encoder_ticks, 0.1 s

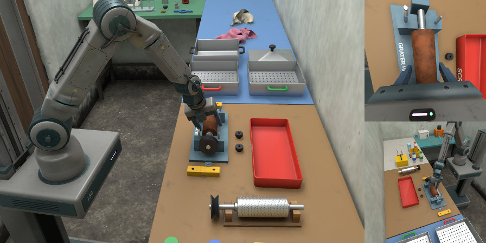R joints -22 33 17 116 -30 10 -35, 492 326 917, 29 28 -92, 94 8 32, 71. Torso joints 545. Camera 646 -730 1647, -20 81 -55, 98 20 -5
1800,2424,2241,3364,1709,2164,1651,71,545

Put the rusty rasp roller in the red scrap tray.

1791,2432,2230,3360,1706,2156,1658,71,545
